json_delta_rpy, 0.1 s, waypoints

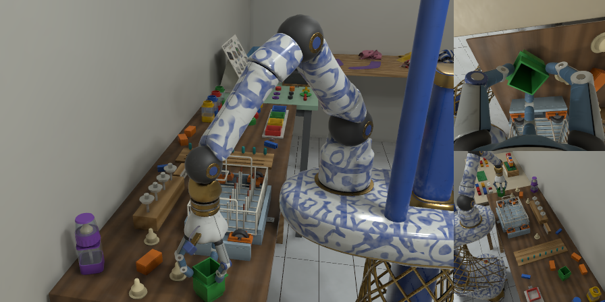R 345 378 72, -1 1 -100, 83 -56 -1, 60, tips 0 -37 147, 34 19 147, -33 19 147. Base. Camera 122 1087 686, 22 -89 -41, -97 -24 -1

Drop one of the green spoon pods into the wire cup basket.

{"arm": {"position": {"x": 0.4, "y": 0.3, "z": 0.3}, "rotation": {"roll": -0.5, "pitch": -0.4, "yaw": 0.4}, "grip": 0.31, "thumb": {"thumb_x": 0.0, "thumb_y": 4.2, "thumb_z": 0.0}, "index": {"index_x": -4.1, "index_y": -1.6, "index_z": -0.1}, "middle": {"middle_x": 4.1, "middle_y": -2.3, "middle_z": -0.1}}, "base": {"forward": 0.9, "left": 0.1, "turn_left": 0.0}}
